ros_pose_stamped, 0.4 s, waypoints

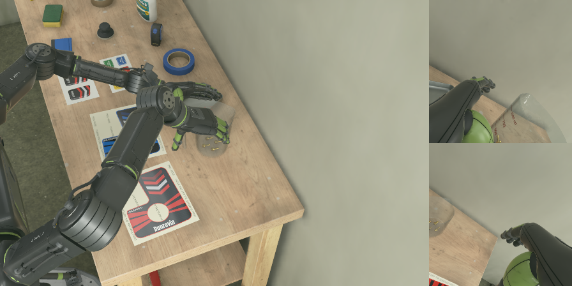R 548 -66 339, 0 0 -100, 100 0 0, 96, tips 15 -12 123, 21 106 124, 4 106 125, -13 107 122, -28 104 102. L 670 209 107, 30 -93 -22, -95 -31 0, 96, tips 15 31 112, 21 -122 114, 4 -123 115, -13 -124 110, -28 -117 92. Camera 236 -821 1399, 26 55 -80, 92 -38 4
right_pose: {position: {x: 0.5481, y: -0.0663, z: 0.3390}, orientation: {x: 0.707, y: 0.707, z: -0.001, w: 0.000}}
right_gripper: {position: 0.0960}
right_thumb: {thumb_x: 0.0149, thumb_y: -0.0120, thumb_z: 0.1231}
right_index: {index_x: 0.0211, index_y: 0.1056, index_z: 0.1242}
right_middle: {middle_x: 0.0039, middle_y: 0.1063, middle_z: 0.1253}
right_ring: {ring_x: -0.0126, ring_y: 0.1067, ring_z: 0.1216}
right_little: {little_x: -0.0282, little_y: 0.1043, little_z: 0.1022}
left_pose: {position: {x: 0.6699, y: 0.2091, z: 0.1068}, orientation: {x: 0.632, y: -0.459, z: 0.506, w: 0.365}}
left_gripper: {position: 0.0960}
left_thumb: {thumb_x: 0.0151, thumb_y: 0.0308, thumb_z: 0.1118}
left_index: {index_x: 0.0209, index_y: -0.1223, index_z: 0.1135}
left_middle: {middle_x: 0.0038, middle_y: -0.1232, middle_z: 0.1146}
left_ring: {ring_x: -0.0126, ring_y: -0.1243, ring_z: 0.1102}
left_little: {little_x: -0.0282, little_y: -0.1173, little_z: 0.0921}

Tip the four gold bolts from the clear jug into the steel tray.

right_pose: {position: {x: 0.5479, y: -0.0662, z: 0.3391}, orientation: {x: 0.707, y: 0.707, z: -0.001, w: 0.000}}
left_pose: {position: {x: 0.6772, y: 0.1457, z: 0.0861}, orientation: {x: 0.633, y: -0.459, z: 0.506, w: 0.364}}
left_thumb: {thumb_x: 0.0151, thumb_y: 0.0253, thumb_z: 0.1153}
left_index: {index_x: 0.0209, index_y: -0.1176, index_z: 0.1164}
left_middle: {middle_x: 0.0039, middle_y: -0.1196, middle_z: 0.1166}
left_ring: {ring_x: -0.0126, ring_y: -0.1214, ring_z: 0.1124}
left_little: {little_x: -0.0280, little_y: -0.1177, little_z: 0.0924}
